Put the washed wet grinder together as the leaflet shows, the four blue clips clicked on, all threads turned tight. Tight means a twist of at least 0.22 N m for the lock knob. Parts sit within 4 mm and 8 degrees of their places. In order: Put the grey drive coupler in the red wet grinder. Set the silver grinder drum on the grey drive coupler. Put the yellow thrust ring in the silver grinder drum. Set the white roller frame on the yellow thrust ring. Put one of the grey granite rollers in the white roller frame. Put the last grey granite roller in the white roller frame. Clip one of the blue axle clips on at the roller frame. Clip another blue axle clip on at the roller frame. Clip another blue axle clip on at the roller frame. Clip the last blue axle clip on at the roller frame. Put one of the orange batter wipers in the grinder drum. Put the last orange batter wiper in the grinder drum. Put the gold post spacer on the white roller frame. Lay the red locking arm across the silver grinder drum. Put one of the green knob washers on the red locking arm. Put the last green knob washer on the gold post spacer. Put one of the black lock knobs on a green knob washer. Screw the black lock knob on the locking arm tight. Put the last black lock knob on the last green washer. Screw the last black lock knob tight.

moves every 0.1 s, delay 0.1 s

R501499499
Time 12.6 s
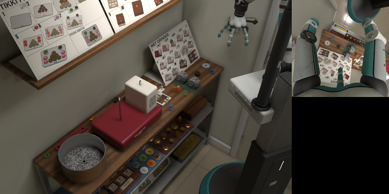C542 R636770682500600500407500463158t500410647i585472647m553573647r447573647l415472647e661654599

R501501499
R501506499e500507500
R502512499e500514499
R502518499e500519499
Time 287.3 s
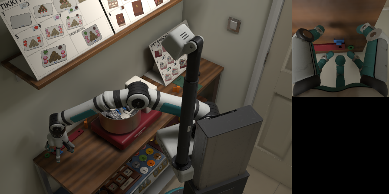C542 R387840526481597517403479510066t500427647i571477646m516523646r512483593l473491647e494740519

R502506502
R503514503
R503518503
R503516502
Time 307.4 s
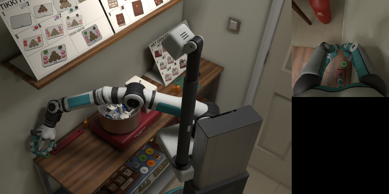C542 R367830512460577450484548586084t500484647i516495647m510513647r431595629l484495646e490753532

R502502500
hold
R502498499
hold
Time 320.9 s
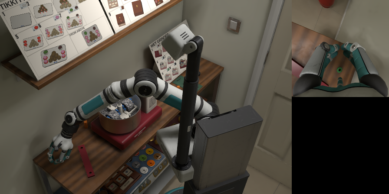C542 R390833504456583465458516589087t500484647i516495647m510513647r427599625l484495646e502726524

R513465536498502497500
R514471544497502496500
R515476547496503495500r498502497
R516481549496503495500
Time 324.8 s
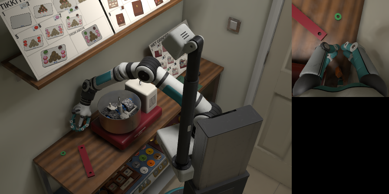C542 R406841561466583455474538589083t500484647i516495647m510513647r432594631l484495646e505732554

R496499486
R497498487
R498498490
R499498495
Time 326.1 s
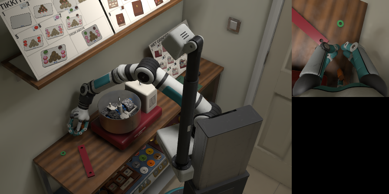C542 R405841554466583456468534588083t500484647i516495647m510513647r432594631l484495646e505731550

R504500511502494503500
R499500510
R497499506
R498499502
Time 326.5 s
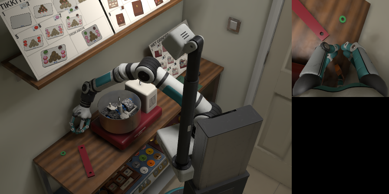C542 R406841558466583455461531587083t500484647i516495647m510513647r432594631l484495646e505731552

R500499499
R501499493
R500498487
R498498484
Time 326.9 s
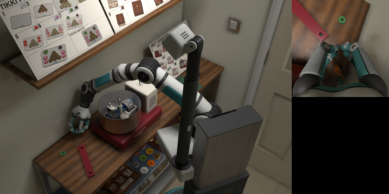C542 R406841556467583455461531587083t500484647i516495647m510513647r432594631l484495646e505732552

R498499483
R499499483
R499498483
R499498485
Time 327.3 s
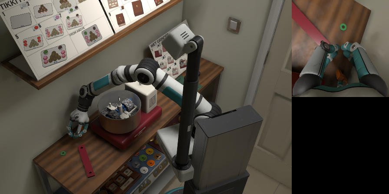C542 R404841549467583455461531587083t500484647i516495647m510513647r432594631l484495646e504731549

R499499488
R500499493
hold
hold
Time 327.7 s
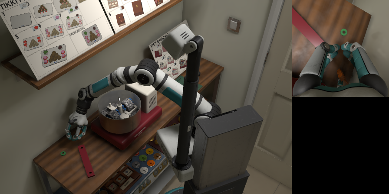C542 R403841545467583455461531587083t500484647i516495647m510513647r432594631l484495646e504730546

hold
R502499499
hold
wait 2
R500499503
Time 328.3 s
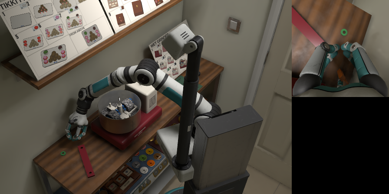C542 R404841545466583455461531587083t500484647i516495647m510513647r432594631l484495646e504730546

R499499505
hold
R501498499500499501500
R502498493
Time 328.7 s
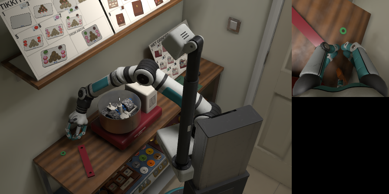C542 R403841546466583455461531587083t500484647i516495647m510513647r432594631l484495646e504731547

R503498488
R503498485
R502499484
R502499485
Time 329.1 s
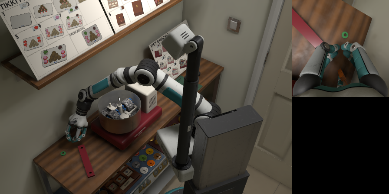C542 R404841541466583455460530586083t500484647i516495647m510513647r432594631l484495646e504729545

R502499487
R502498493
hold
hold
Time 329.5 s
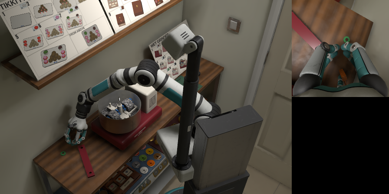C542 R404841537466583455460531586083t500484647i516495647m510513647r432594631l484495646e504728543

hold
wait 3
R502499506
R503499514
R503499517
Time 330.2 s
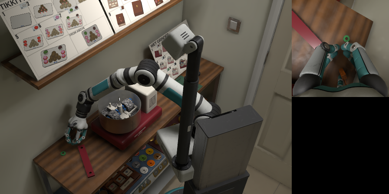C542 R404841539466583455460531586083t500484647i516495647m510513647r432594631l484495646e504728543

R501499517
R498499514
R495498511
R496499501
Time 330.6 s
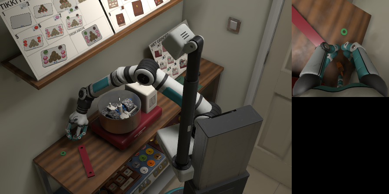C542 R404841546466583455460531586083t500484647i516495647m510513647r432594631l484495646e504730547

R498499492
hold
R501498497
R502498494
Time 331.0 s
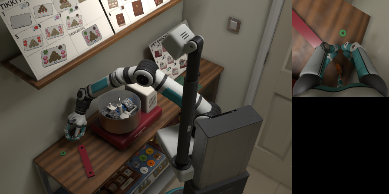C542 R402841545466583455460531586083t500484647i516495647m510513647r432594631l484495646e503731546

R501499489
R501499486
R501499485
R502498485
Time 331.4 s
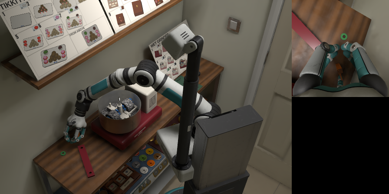C542 R402841540466583455460530586083t500484647i516495647m510513647r432594631l484495646e503730544

R502499485
R501499487
R501498490
R501498494
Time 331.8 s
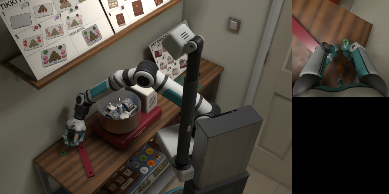C542 R402841535466583455460530586083t500484647i516495647m510513647r432594631l484495646e503729542

hold
hold
hold
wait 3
R502487501
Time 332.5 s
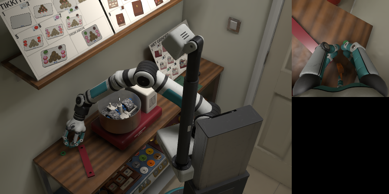C542 R402841533466583455460531586083t500484647i516495647m510513647r432594631l484495646e503729541

R502475502
R503467503
R503465503
R502469503
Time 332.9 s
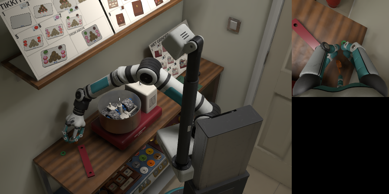C542 R403831535466583455460530586083t500484647i516495647m510513647r432594631l484495646e506724541

R501476502
R501487501
R501495500
hold
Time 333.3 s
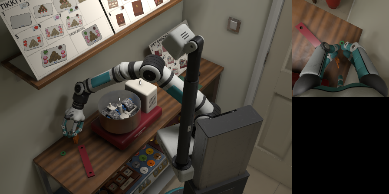C542 R403823535466583455460531586083t500484647i516495647m510513647r432594631l484495646e510720540

hold
R503503503504505497500t500489500i510497500m506508500r514480515l490496500
R504507507509510494500t500486500i513496500m508511500r545438519l487495501
R504509508513514491500r543441515l489496500
R503510508516518488500r534452501
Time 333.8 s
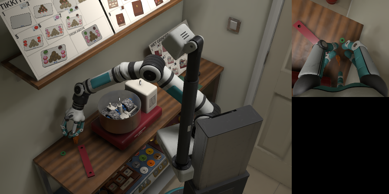C542 R403824537467587463468527591075t500475647i522493647m514519647r448572646l478493646e510719539

R502510509517519486500r516478496
R502509509516520485500
R502509509514519485500
R502508509512517486500
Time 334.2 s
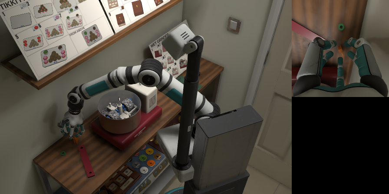C542 R404830542480598492498508600045t500470647i528491647m518524647r481526647l472491646e507722533

R502508508509513488500
R502507506506510491500
R503505505504507494500
R503503504503504496500
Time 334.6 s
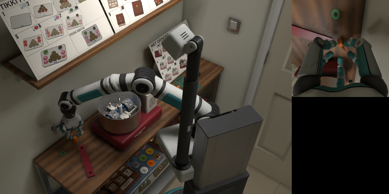C542 R405834546498600508519493598044t500470647i529491647m518524647r482524647l472491646e500731531

R502501502502502498500
hold
hold
hold
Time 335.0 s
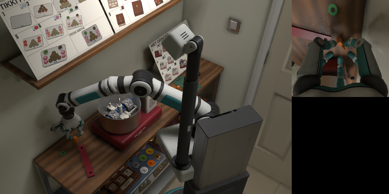C542 R405835548502599511523489597044t500470647i529491647m518524647r482524647l472491646e498733531

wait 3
R501507499500501500500
R501515499
R501518499
R501516499
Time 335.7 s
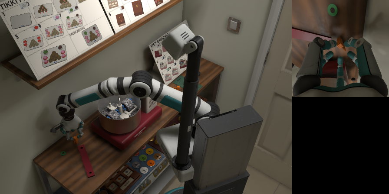C542 R405837548503599511523489597044t500470647i529491647m518524647r482524647l472491646e497735531

R502512499
R502508500500501500500
R502504500
hold
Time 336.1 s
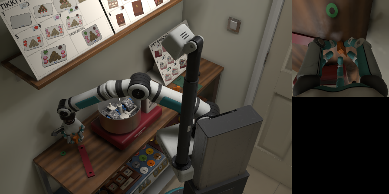C542 R405844547503599511524489596044t500470647i529491647m518524647r482524647l472491646e496738531

hold
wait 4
Rt500504500i496501500m497496500r502497500l503501501
Rt500508500i493502500m495494500r504494500l506502501
Rt500510500i490503500m494491500r506491500l509503500
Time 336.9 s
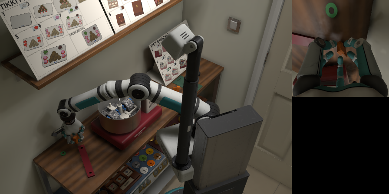C542 R405845548503599511524489596040t500472647i527491647m517523647r483523647l473491647e496738531

Rt500511499i489504499m493491499r507490499l511504499
Rt500511499i488504499m493490499r507490499l511504499
Rt500505500i494502500m496495500r504495500l506502500
Rt500499500i495502500m499499500r501500500l505502500
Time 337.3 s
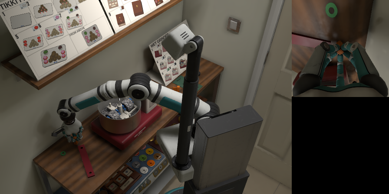C542 R405845548503599511524489596018t500484646i516495647m510514647r490514647l483495647e496738531

Rt500504498i495502497m496494497r504495497l505501498
Rt500511494i486505491m491487491r509487491l513504492
Rt500517491i478507485m486480485r514480485l521507485
Rt500518490i477507484m486479483r514480484l522507484
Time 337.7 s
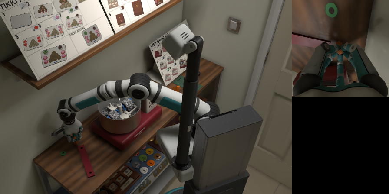C542 R405845548503599511524489596013t500485646i513496647m508512647r492512647l486496647e496738531

Rm487480484r513481485
Rr512481485
hold
Rm488480484
hold
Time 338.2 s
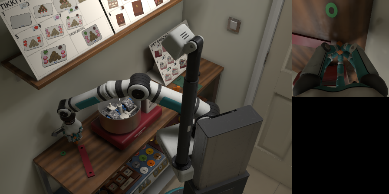C542 R405845548503599511524489596012t500485647i513496646m507512646r492512646l487496646e496738531

hold
R501488499
R501476500500499500500
R503465500500497500500t500517489i477506484m489480485r511481486
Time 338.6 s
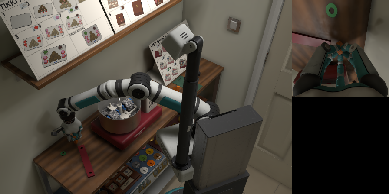C542 R405841548503599511524489596012t500485647i513496646m507512646r492512646l487496646e496737531

R507458501500495500500
R513452504500492500500
R519449507500489500500
R524450509500486500500
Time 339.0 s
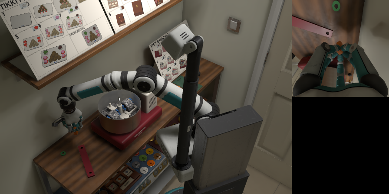C542 R409823549501599511514489598012t500485646i513496646m507511646r492511646l487496646e502727531

R527453511500483500500
R529457512500482499500i477505484m490479485r510481486
R529462513501481499500
R529467513501481500500
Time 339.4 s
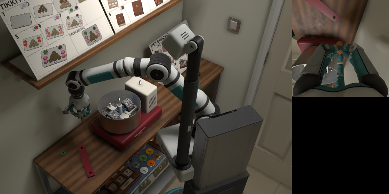C542 R420803554498599511489489599012t500485646i513496646m508511646r492511646l487496646e516712532

R529471514500481500500
R529476516500481499500
R529481518501482499500
R530487519500482500500
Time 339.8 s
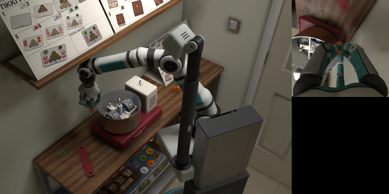C542 R433792561495599510460488591012t500485646i513496646m508511646r492511646l487496646e530702532

R530491521500481500500
R530495524500481500500m491479486r509481487l522506485
R529498527501482500500
R525499529501483500500
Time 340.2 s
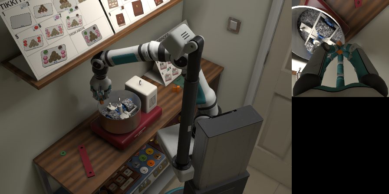C542 R445789571491599509436488576012t500485646i513496646m508511646r492511646l487496646e541696533

R519498530500485500500
R512501527500489500500
R506506521500493500500
R502515512
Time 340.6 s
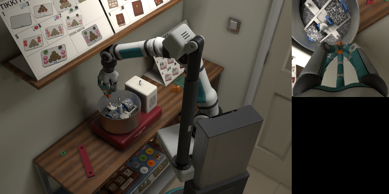C542 R452789582490599507423488563012t500485646i513496646m508511646r492511646l487496646e546695536

R501522504501499500500
R501522500501499500500
R502518499t500518489r508481488
R502513499
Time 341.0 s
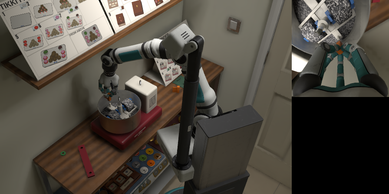C542 R452799586490599507421488560012t500485646i513496646m508511646r492511646l487496646e543697538

R502508499
hold
R501500499
hold
